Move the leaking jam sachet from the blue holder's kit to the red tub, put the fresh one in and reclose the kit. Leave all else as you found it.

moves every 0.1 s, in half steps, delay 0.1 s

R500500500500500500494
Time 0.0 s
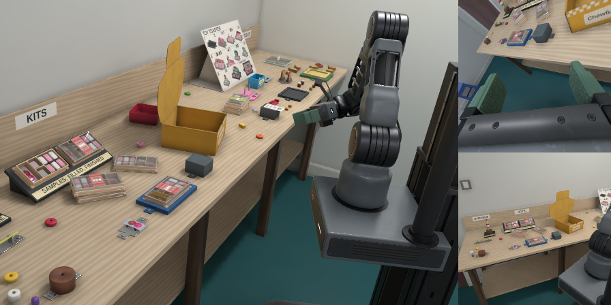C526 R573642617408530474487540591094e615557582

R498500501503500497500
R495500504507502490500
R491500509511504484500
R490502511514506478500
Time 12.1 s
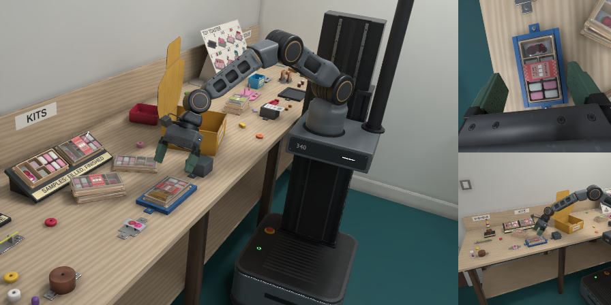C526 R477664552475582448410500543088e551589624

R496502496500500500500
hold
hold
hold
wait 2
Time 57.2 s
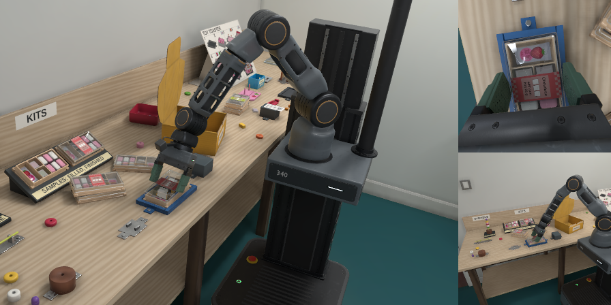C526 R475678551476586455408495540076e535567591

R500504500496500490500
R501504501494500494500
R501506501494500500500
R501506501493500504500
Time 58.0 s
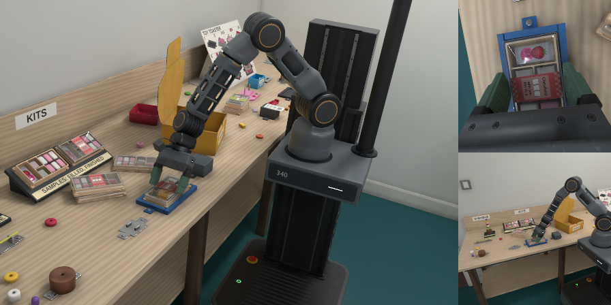C526 R475680551477582448408500540076e532569592

hold
R500500500
hold
R500502500500500500495
R500510500
R500518500
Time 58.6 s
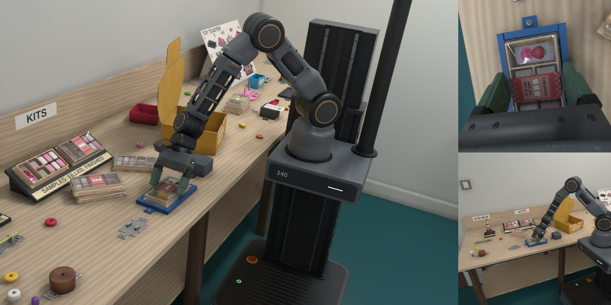C526 R475680551477582448408499540076e532569592

R500526500
R500530500
R500532500
R500530500
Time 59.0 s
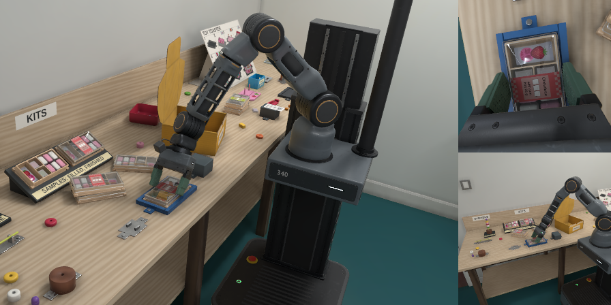C526 R475681551477582448408499540075e531570592

R500520500
R501508499
R501498499
R501492499
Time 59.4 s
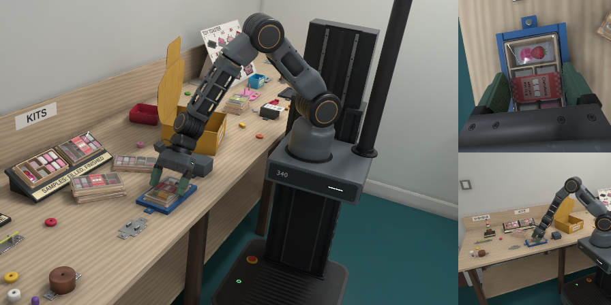C526 R475681551477582448408499540075e532569592

R500490500
hold
hold
hold
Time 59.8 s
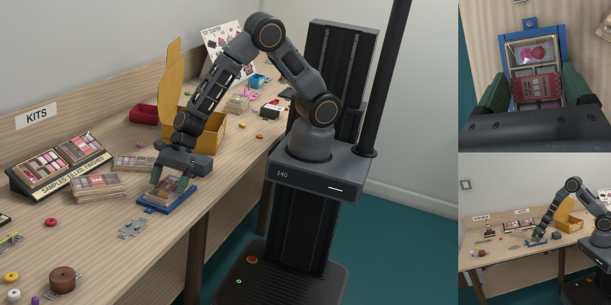C526 R475679551477582448408500540075e533569592

R500504500500500500490
R500510500500500500513
hold
hold
hold
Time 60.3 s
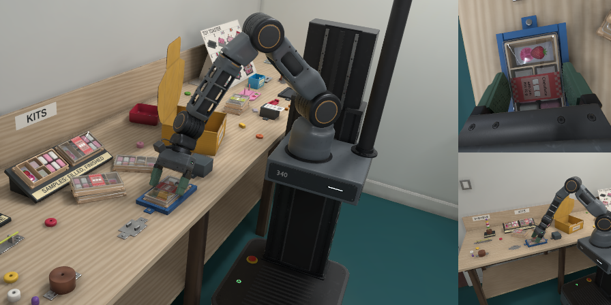C526 R475680551477582448408500540075e532569592

hold
hold
hold
hold
R501484501
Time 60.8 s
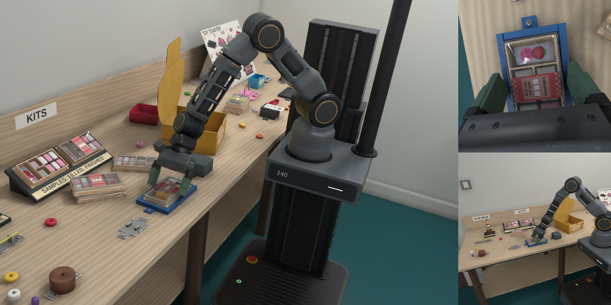C526 R475680551477582448408500540088e532569592

R501466501
R504448507
R507440513
R508438517
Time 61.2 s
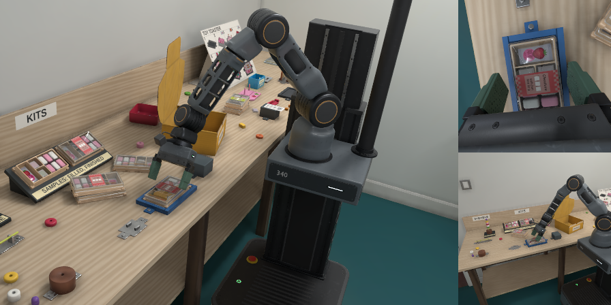C526 R476672552477582448408500540088e538563595

R508440517
R507454513
R504470507
R501486504
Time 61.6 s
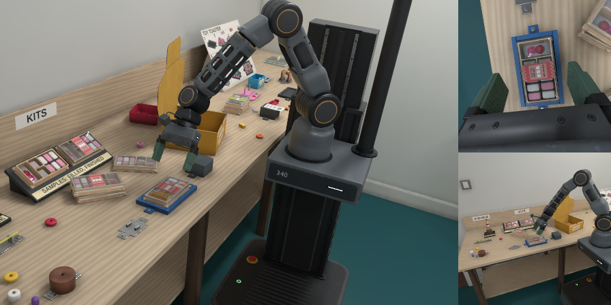C526 R477660555477582448408499540088e545558598

hold
hold
hold
hold
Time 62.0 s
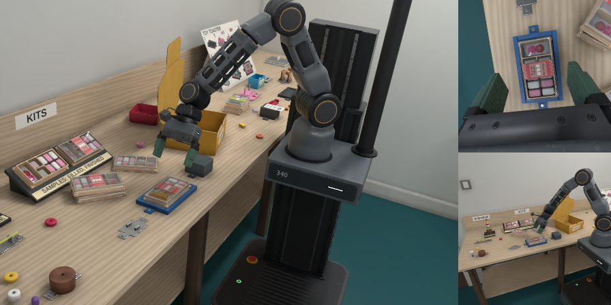C526 R477659555477582448408500540088e546558598

hold
hold
hold
hold
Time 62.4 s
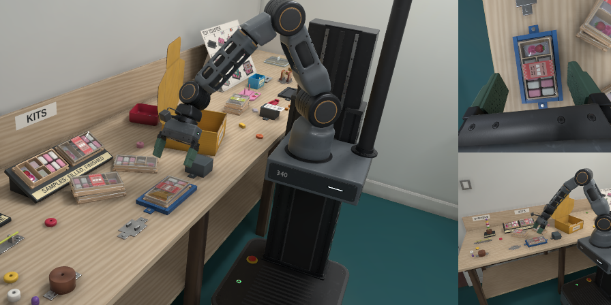C526 R477659555477582448408500540088e546558598

hold
hold
hold
hold
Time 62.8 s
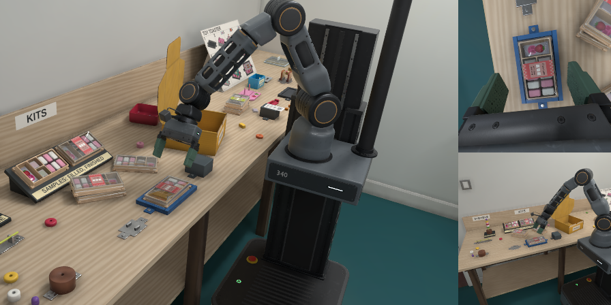C526 R477659555477582448408500540088e546558598

done
